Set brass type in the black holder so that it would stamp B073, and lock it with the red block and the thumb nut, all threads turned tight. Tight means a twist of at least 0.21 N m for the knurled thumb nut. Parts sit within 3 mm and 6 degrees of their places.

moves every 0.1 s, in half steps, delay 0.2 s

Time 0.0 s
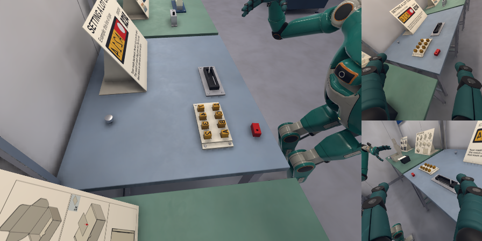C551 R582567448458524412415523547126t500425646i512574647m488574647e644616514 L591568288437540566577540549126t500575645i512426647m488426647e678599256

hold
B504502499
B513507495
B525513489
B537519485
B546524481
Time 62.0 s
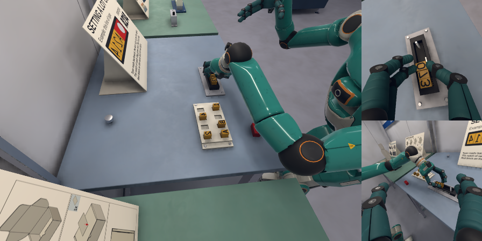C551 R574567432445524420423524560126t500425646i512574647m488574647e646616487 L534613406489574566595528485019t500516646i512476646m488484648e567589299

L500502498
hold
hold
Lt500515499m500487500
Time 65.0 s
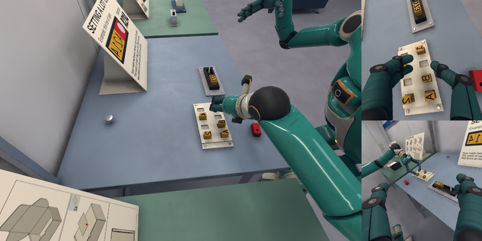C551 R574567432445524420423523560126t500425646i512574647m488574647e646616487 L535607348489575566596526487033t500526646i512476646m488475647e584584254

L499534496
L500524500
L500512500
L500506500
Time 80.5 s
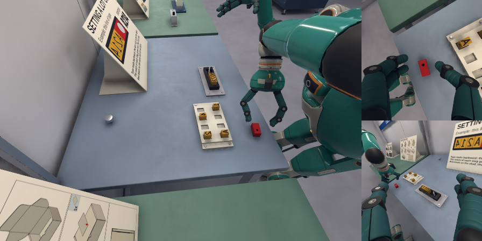C551 R555567444445524420423524560126t500425646i512574647m488574647e627616500 L561607339500585448409521535052t500535645i512466646m488466646e557531299

hold
L500520502t500495500i500505500m500505500
L501538504498500500500
L500544502t500495500i500505500m500505500
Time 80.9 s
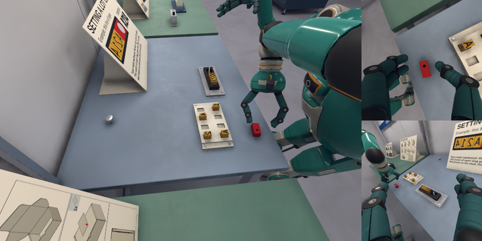C551 R555567444445524420423524560126t500425646i512574647m488574647e627616500 L561607338500586448408521534051t500535645i512466646m488466646e557531298

L500538502i500502500m500502500
L500530500t500486497i500510498m500510498
L500520500t500496499i500503499m500503499
L500510500500500500500t500487497i500510498m500510498
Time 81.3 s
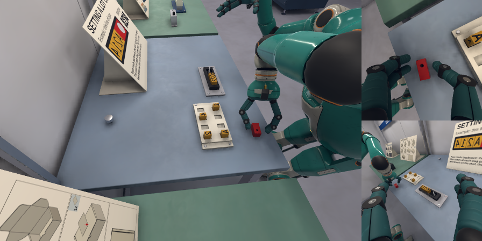C551 R555567444445524420423524560126t500425646i512574647m488574647e627616500 L562615339500585447408522534042t500530645i512471646m488471646e554535301

Lt500506501i500497501m500497501
hold
Lt500508502
Lt500492501m500510501
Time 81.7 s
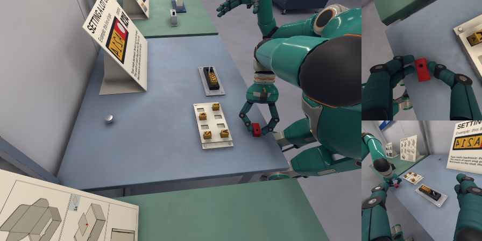C551 R555567444445524420423523560126t500425646i512574647m488574647e627616500 L562618339501585447408522534028t500522644i512477646m488477646e553537302

Lt500489500
hold
Lt500496500
Lt500496500m500504499
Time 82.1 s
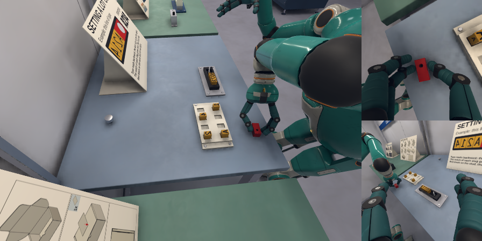C551 R555567444445524420423524560126t500425646i512574647m488574647e627616500 L562618339501585447408522534023t500518645i512473646m488483647e553537302

Lt500495500m500506498
Lt500493500m500508497
Lt500493499m500510496
Lt500492498m500512495
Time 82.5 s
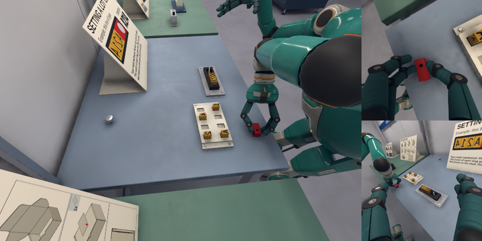C551 R555567444445524420423524560126t500425646i512574647m488574647e627616500 L562618339500585447408522534022t500517646i512473646m488483647e553537302

Lt500493496m500514494
hold
hold
hold
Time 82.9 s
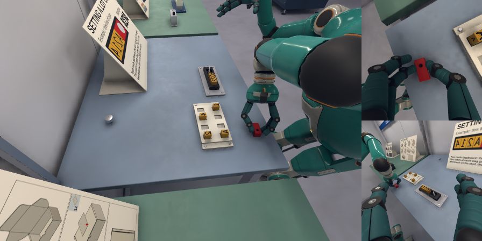C551 R555567444445524420423524560126t500425646i512574647m488574647e627616500 L562618339500585447408522534020t500516646i512473646m488484647e553537302

L500484500
L500466500e512478497
L500450502e517468494
L499442504500504500500e517468494
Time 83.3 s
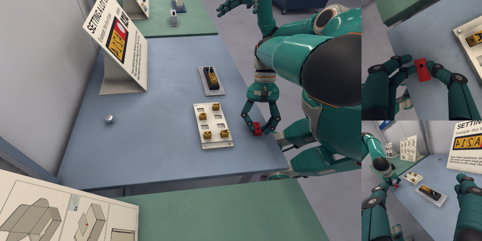C551 R555567444445524420423524560126t500425646i512574647m488574647e627616500 L562616339501585447408522534021t500517646i512473646m488484646e554536301

L495452512500514500500e512476505
L493470522500522500500
L491488529498530499500
L489496536498536500500
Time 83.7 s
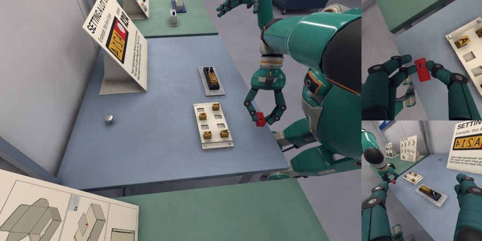C551 R555567444445524420423523560126t500425646i512574647m488574647e627616500 L561605341497585447411521540021t500517646i512473646m488484646e557530301

L489500536500538500500
L491500535500540500500
L491500535500540500500
L488498534500538500500e500494523
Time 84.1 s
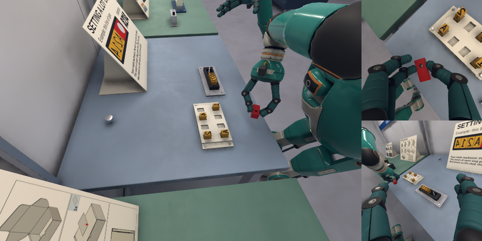C551 R555567444445524420423524560126t500425646i512574647m488574647e626616500 L558604348483585450425522562021t500517646i512473646m488484646e556529308

L488498534502538500500e503492520
L489500536502538501500
L489500536500538502500
L488500534500538500500
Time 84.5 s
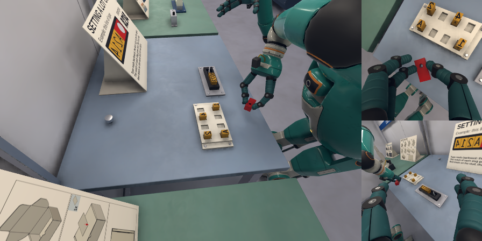C551 R555567444445524420423523560126t500425646i512574647m488574647e627616500 L555604356469585457447522582021t500517646i512473646m488484646e555528313

L488500534500538500500
L488500534500538500500
L488498534500538500500
L488498534502538500500
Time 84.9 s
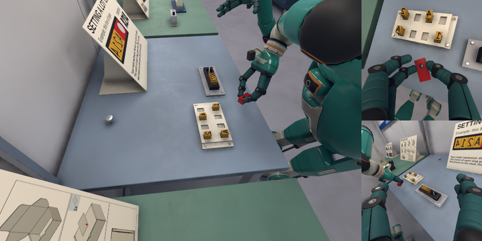C551 R555567444445524420423524560126t500425646i512574647m488574647e627616500 L553604364458585467473522594021t500517646i512473646m488484646e555529316

L489500536502540500500
L486500535500538500500e500500498
L486500535500538500500e501498498
L488498534500538502500
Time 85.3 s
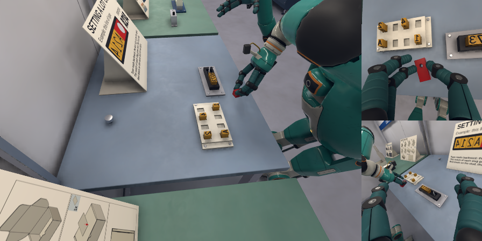C551 R555567444445524420423523560126t500425646i512574647m488574647e627616500 L550604372451585481501522598021t500517646i512473646m488484646e554530316

L488498532500538502500
L486498533502538500500
L486500535502538500500
L486500535500540500500
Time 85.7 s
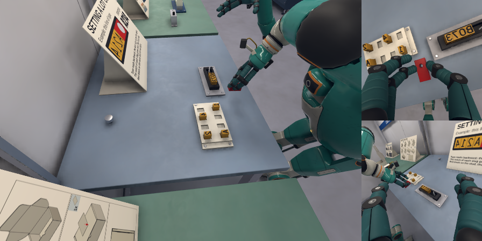C551 R555567444445524420423524560126t500425646i512574647m488574647e627616500 L547604380447585496529522593021t500517646i512473646m488484646e554530316

L486498535500540500500
L486498535500538500500
L486498535500538500500e499504488
L486498535502538500500
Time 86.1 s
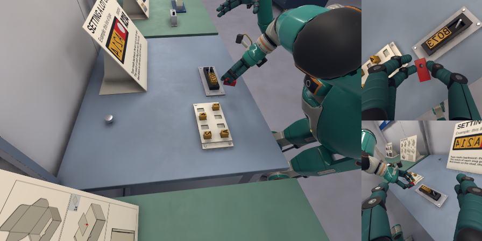C551 R555567444445524420423523560126t500425646i512574647m488574647e627616500 L544604387448585510552522582021t500517646i512473646m488484646e553533313

L486498533502538500500
L486500533500538500500
L484500535500538502500
L486500535502538500500
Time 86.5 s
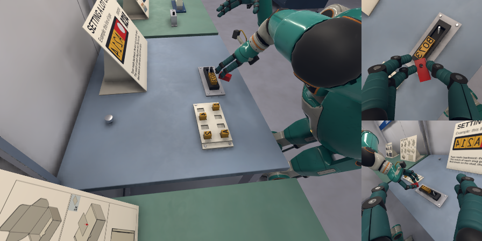C551 R555567444445524420423523560126t500425646i512574647m488574647e627616500 L541603396455585526576522561021t500517646i512473646m488484646e553535310

L486498535502538500500
L484498535500538500500
L484500535500540500500e495512505
L484498535500540502500
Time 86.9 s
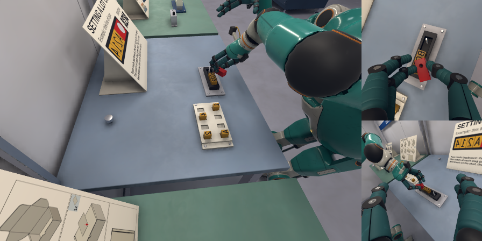C551 R555567444445524420423524560126t500425646i512574647m488574647e627616500 L538603404464585538590522537021t500517646i512473646m488484646e551539309

L486498535500538502500
L486500535500538500500
L484498535502538500500
L484500535502538500500
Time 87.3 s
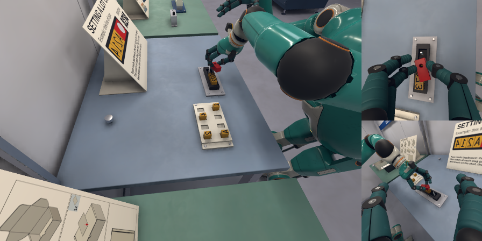C551 R555567444445524420423524560126t500425646i512574647m488574647e627616500 L535603412476585547597522509021t500517646i512473646m488484646e550542310

L487498528500532500500
L493498520500522502500
L497498511500512502500
hold
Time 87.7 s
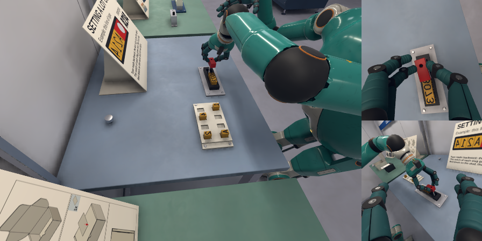C551 R555567444445524420423524560126t500425646i512574647m488574647e627616500 L532603419489585551596521484021t500517646i512473646m488484646e548548315

hold
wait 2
L500504498
L499510496498502499500
L497516495498506499500
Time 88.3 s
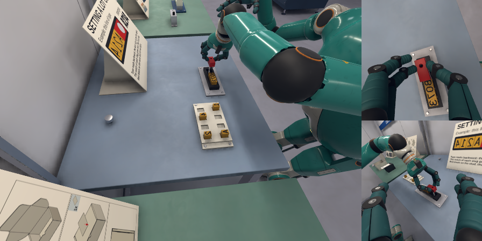C551 R555567444445524420423523560126t500425646i512574647m488574647e627616500 L532603420491585552596522481021t500517646i512473646m488484646e548549316

L497520497498506499500
L500520498496504499500
L500520500494502500500
L500520502494500500500
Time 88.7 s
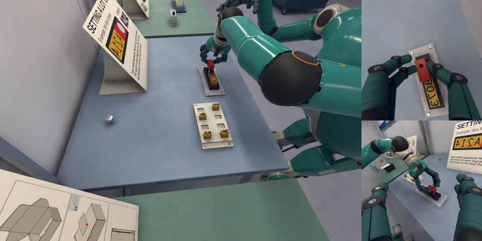C551 R555567444445524420423524560126t500425646i512574647m488574647e627616500 L532606419493586551595521478021t500517646i512473646m488484646e547551316

L500522502492500500500
L500520502494500500500
L498516500
L500512500
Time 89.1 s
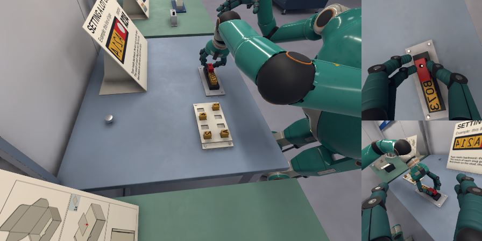C551 R555567444445524420423524560126t500425646i512574647m488574647e627616500 L532611419494589546595519476021t500517646i512473646m488484646e547552318

L500508500
L500506500498500500500
hold
Lt500499499m500501500
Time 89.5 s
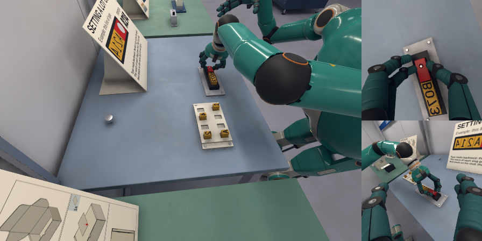C551 R555567444445524420423523560126t500425646i512574647m488574647e627616500 L532614419494589545595519476021t500517646i512473646m488485646e546553319

Lt500498499m500502500
Lt500510500m500492500
Lt500518499m500487499
Lt500518499m500489498
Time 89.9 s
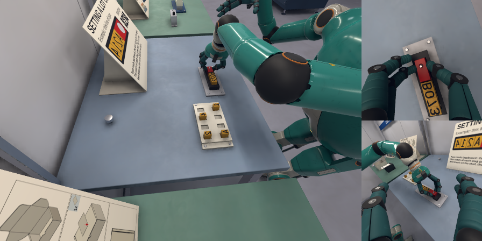C551 R555567444445524420423523560126t500425646i512574647m488574647e627616500 L532614419494589545595519476022t500517645i512473646m488483647e546553320

Lt500511499m500494499
Lt500498500m500500501
Lt500492501m500503501
Lt500492501
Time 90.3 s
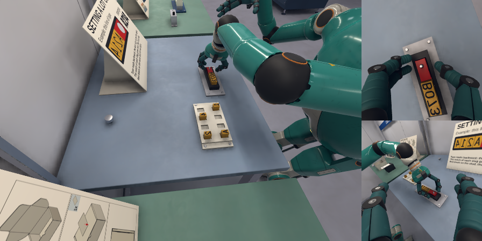C551 R555567444445524420423524560126t500425646i512574647m488574647e627616500 L532614419494589545595519476045t500535645i512473646m488472645e546553320

hold
hold
Lt500499500
hold
